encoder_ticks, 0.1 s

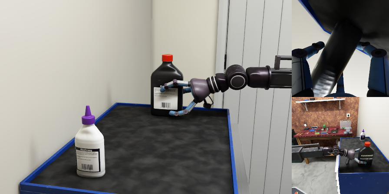R joints 60 147 147 -15 -22 -74, 508 -845 65, 38 -85 -37, 91 41 0, 88, tips 0 -54 147, 45 26 147, -44 26 147. Torso joints 637. Camera 1449 -254 357, -78 -58 -25, -60 80 0
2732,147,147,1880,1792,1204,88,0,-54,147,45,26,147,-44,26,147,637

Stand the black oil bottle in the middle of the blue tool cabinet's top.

2733,150,150,1892,1783,1194,72,0,-49,147,34,20,147,-34,20,147,637
